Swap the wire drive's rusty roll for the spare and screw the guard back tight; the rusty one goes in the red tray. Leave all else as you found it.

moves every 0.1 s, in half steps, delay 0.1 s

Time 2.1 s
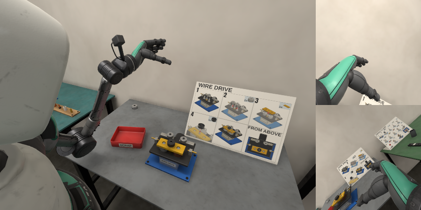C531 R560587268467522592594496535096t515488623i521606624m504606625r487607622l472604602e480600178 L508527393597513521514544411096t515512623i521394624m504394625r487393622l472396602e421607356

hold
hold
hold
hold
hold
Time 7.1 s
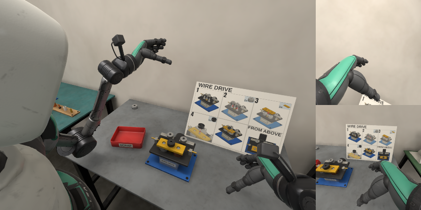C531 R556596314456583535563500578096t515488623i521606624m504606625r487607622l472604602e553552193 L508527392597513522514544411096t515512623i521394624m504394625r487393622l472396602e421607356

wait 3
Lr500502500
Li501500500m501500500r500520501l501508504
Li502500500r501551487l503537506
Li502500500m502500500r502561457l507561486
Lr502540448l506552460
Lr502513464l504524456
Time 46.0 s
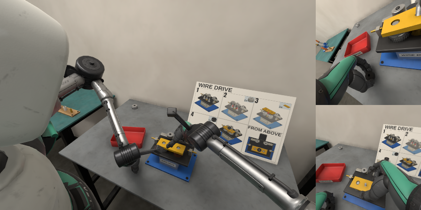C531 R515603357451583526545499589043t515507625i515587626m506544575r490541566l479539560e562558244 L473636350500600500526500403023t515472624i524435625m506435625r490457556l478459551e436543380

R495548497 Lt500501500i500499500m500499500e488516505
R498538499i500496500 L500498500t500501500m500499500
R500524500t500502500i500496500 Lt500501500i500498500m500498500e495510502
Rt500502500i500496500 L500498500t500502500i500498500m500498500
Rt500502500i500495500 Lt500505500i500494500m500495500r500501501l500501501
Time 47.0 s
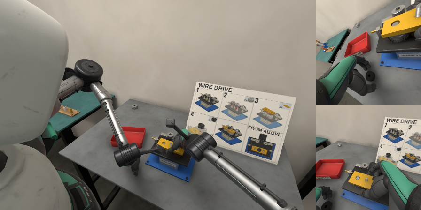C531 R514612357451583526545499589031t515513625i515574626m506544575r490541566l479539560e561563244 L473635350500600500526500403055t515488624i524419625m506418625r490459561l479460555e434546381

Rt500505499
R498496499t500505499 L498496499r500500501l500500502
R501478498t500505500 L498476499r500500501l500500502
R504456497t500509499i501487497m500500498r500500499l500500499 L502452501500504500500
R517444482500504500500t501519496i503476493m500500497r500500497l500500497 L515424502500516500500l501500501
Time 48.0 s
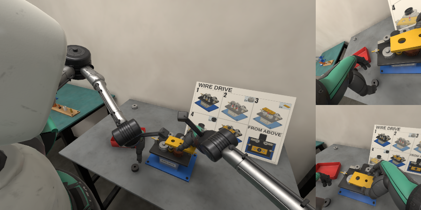C531 R524600346452583529550499586024t515519624i514571625m506544570r490541562l479540556e563557230 L482613351500600499504499400058t515490624i524417625m506417625r490460566l479461559e428533380

R581486415500510500500m500500497l500500498e481484394 L603444511501538498500
R581486415499510502500i502471490m500500497r500500497l500501498e474484399 L608452512499538497500
R580488416499510502500 L608470512501536498500
R576488421500510500500t505528492m500500497r499501498l500501498 L600492509501532498500
R561490435500508500500 L570518506499526497500
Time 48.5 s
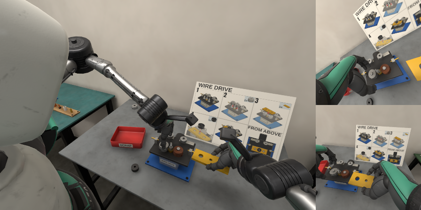C531 R545596324455583534559499581024t514519624i517572625m506544565r491540558l479540553e558552203 L509599354499600500472500404058t515490624i524417625m506417625r490460566l479461559e435527377

R543492455500506500500 L537534504499520497500e514512499
R521496479m500501499r500501499l500501499 L511530504e506510501
R506498494 Le502504501
hold
hold
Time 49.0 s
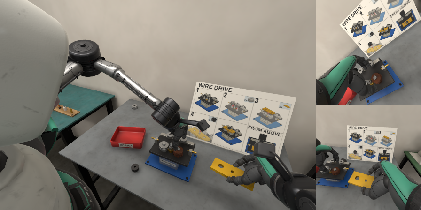C531 R555595314457583536562498578024t516519624i516572625m506545563r490542556l478542551e553552193 L518604356500600500458500409058t515490624i524417625m506417625r490460566l479461559e440529376

hold
R500498500
L498500499
hold
hold
L500516500501502498500t500494500i500506500m500505500
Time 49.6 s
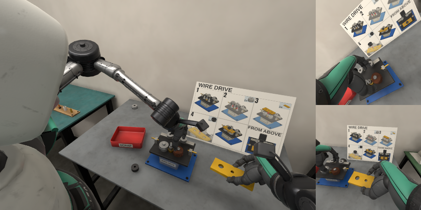C531 R555595314457583536562499578024t516519624i516572625m506545563r490542556l478542551e553552193 L518604355500600500458500409058t515490624i524417625m506417625r490460566l479461559e440529376

L501532498
L499542497503500499500m500505500
L499542497t500496500i500505500m501505500
L498538499t500496500m501505500
L500530500501500498500i500505500m500505500
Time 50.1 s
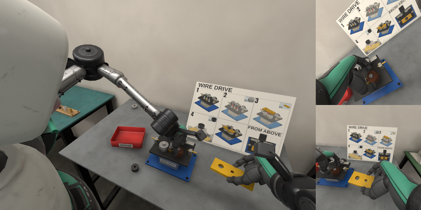C531 R555595314457583536562499578024t516519624i516572625m506545563r490542556l478542551e553552193 L518613355500600501458501409044t515483624i524425625m506424625r490460566l479461559e442533376

L500516500t500497500i500504500m500505500
Lt500497500i500504500m500505500
Lt500497500i500499500m500502500
L498500499t500495500i499502500m500502499
Lt501484497i499507498m499507497r500500497l500500498
L500496500t502475493i498513497m499513495
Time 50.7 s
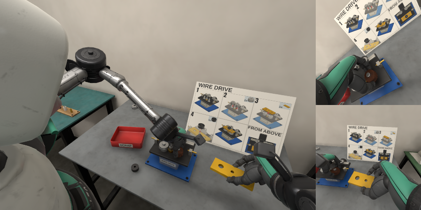C531 R555595314457583536562498578024t516519624i516572625m506545563r490542556l478542551e553552193 L518616355501600502458502409036t515479624i524428625m506428625r490460566l479461559e443535376

L500478500t502474492i498514497m499514495r500500497l500500497e496484500
L499456502t502473492i498515497m500515495r500500497e487474499
L493436505500504500500r500500497l501499498e475464500
L482432513500508500500r500500497l501499498
L457444533502514501500t501473492r500500497l500499498
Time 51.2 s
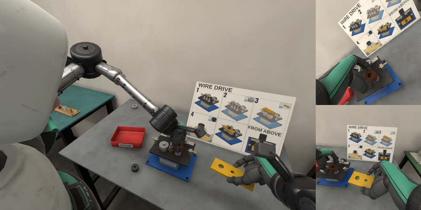C531 R555595314457583536562499578024t516519624i516572625m506545563r490542556l478542551e553551193 L518607356501600502456502410033t516478624i524430625m506430625r490460561l479460555e440531376

L430464553503518499500
L410490564503522499500r500499497l500500498e361506524
L403506568500522500500
L404516566500522500500l500499498
L407520565502522501500r499499499
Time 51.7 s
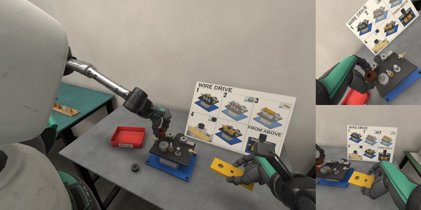C531 R555595314457583536562498578024t516519624i516572625m506545563r490542556l478542551e553552193 L498602369501600502442502419033t515478624i524430625m506430625r491459557l479459552e412530381

L407522565502524501500
Re500498500 L406524567502522501500e352584450
L404528566502522501500r500498499
L404532566502522501500
L412542561502522501500
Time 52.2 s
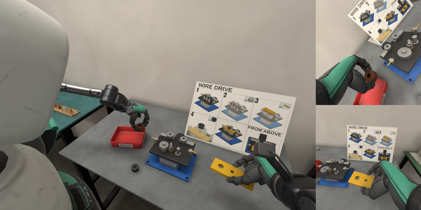C531 R555595314457583536562499578024t516519624i516572625m506545563r490542556l478542551e553551193 L475609385501600502426502432033t515478624i524430625m506430625r490457556l478458551e374548372

L422554555502520501500
L447556537502516501500
L471548520502512501500
L490528506
L496510503500502500500
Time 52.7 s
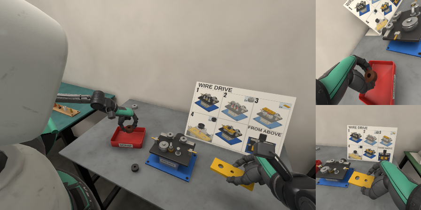C531 R555595314457583536562499578024t516519624i516572625m506545563r490542556l478542551e553551193 L461622394501600502417502444033t515478624i524430625m506430625r490457556l478458551e360556360

hold
hold
hold
L495512488502514501500
L489528478502526501500
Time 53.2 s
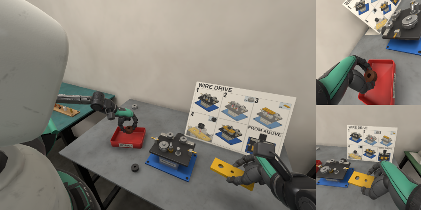C531 R555595314457583536562499578024t516519624i516572625m506545563r490542556l478542551e553551193 L461623394501600502417502445033t515478624i524430625m506430625r490457556l478458551e360556359

L489546478500524500500
L493552487498514499500
L498546495500506500500e512490516
L501530498500502500500e512488516
L501514498
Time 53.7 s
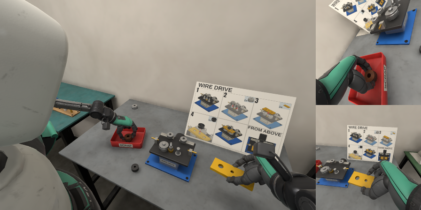C531 R555595314457583536562498578024t516519624i516572625m506545563r490542556l478542551e553551193 L459634391501600502409502458033t515478624i524430625m506430625r490457556l478458551e360555360

hold
hold
L500498500497500501500t501479494i499510497m500510497
L499498502496500503500t500493499i500503499m500504499
Lt500501500i500499500m500499500
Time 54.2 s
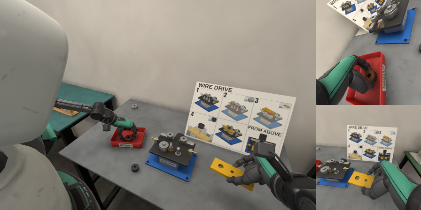C531 R555595314457583536562499578024t516519624i516572625m506545563r490542556l478542551e553551193 L459635391500600500409500458034t515479624i524430625m506429625r490457556l478458551e361554361

L500492500t500501500i500499500m500499500
L501476498t500501500i500498500m500498500
L500458500t500501500i500498500m500498500
L499444511494494494500t500505500i500494500m500495500r500501501l500501501
L497440526489488487500t500509500i500490500m500490500r500501502l500500503
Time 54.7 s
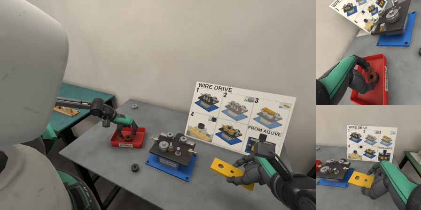C531 R555595314457583536562498578024t516519624i516572625m506545563r490542556l478542551e553551193 L459629391500600500410500457040t515481624i524427625m506427625r490457556l478458551e360554360

L495450550485482482500t500507500m500492500r500502506l500501504
L495468571481478480500r500501504
L496486587478476481500r500501507l501503504
L496498594478474481500r500501505l501502503
L495504600479472484500r500501503l501501503
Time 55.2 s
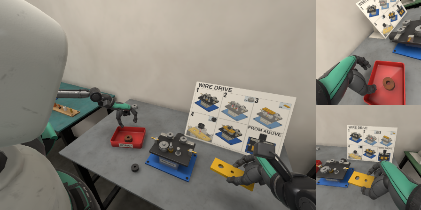C531 R555595314457583536562498578024t516519624i516572625m506545563r490542556l478542551e553551193 L459621406517598486419505442057t515489624i524418625m506418626r490459563l478461557e359554359

L495508605479470488500r500500502
L497508608482470492500r500500501
L499508609485470498500l500500501
L499508609490470506500t500499500
L500508607496470511500e568486547
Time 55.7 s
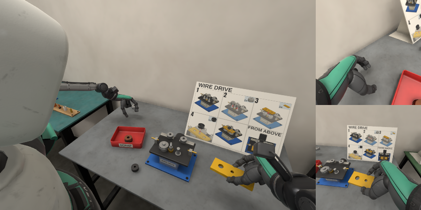C531 R555595314457583536562498578024t516519624i516572625m506545563r490542556l478542551e553551193 L458622432529593476436499423057t515489624i524418625m506418626r490460566l479461559e370552369

L502508604504470518500e574482543
L503506602508470523500e579482539
L503508593511470526500
L504510589515472527500
L505508583517474528500
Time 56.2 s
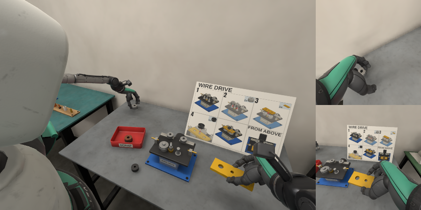C531 R555595314457583536562499578024t516519624i516572625m506545563r490542556l478542551e553551193 L458624458518597485459493409056t515489624i524418625m506418626r490460566l479461560e389549379

L504510575518476526500
L503506561515480522500
L502506547514486517500e553520507
L502504526510492510500
hold
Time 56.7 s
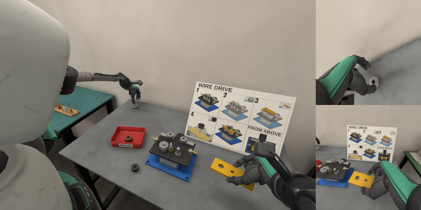C531 R555595314457583536562499578024t516519624i516572625m506545563r490542556l478542551e553551193 L458626475501600499476499403056t515489624i524418625m506418626r490460566l479461560e409551384

L499500502
hold
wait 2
L492500493
L485500485
L482500483
